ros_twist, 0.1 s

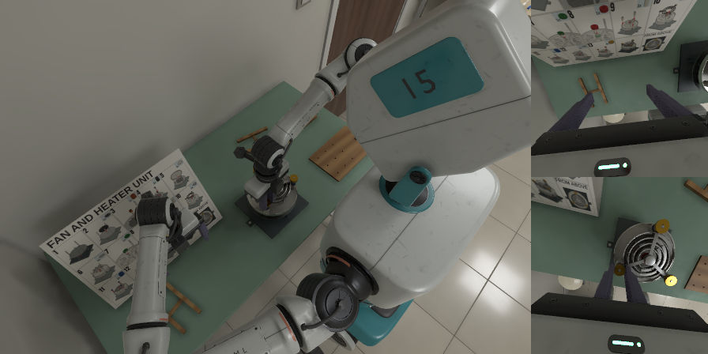R 353 90 975, 0 0 -100, 7 -100 0, 24. L 391 363 999, 0 0 -100, 0 -100 0, 124. Camera 59 388 1809, 37 -37 -85, -71 -71 0

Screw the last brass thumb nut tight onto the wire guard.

right_twist: {linear: {x: 0.000, y: 0.000, z: 0.000}, angular: {x: 0.00, y: 0.00, z: 0.00}}
right_gripper: {position: 0.039}
left_twist: {linear: {x: 0.000, y: 0.000, z: 0.000}, angular: {x: 0.00, y: 0.00, z: 0.00}}
left_gripper: {position: 0.124}
